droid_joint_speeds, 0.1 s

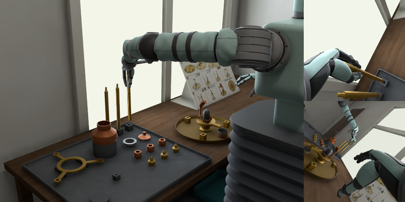R joints -2 29 26 87 133 -99 -52, 378 -370 152, 36 52 -78, 44 64 63, 81, tips 13 -9 103, 20 89 104, 5 89 105. L joints 81 34 -84 55 93 -47 34, 665 121 225, 0 1 -100, -93 37 0, 7, tips 13 -27 104, 21 -47 105, 5 -47 105. Torso joints 347. Base. Camera -409 1063 698, 66 -66 -36, -71 -70 0

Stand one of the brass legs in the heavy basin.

[0.00, 0.00, 0.00, 0.00, 0.00, 0.00, 0.00, 0.00, 0.000, 0.000, 0.000, 0.000, 0.000, 0.000, 0.000, 0.000, 0.000, 0.16, -0.05, -0.09, 0.30, -0.22, -0.13, 0.57, 1.00, 0.000, 0.000, 0.000, 0.000, 0.000, 0.000, 0.000, 0.000, 0.000, 0.000, 0.000, 0.000, 0.00]
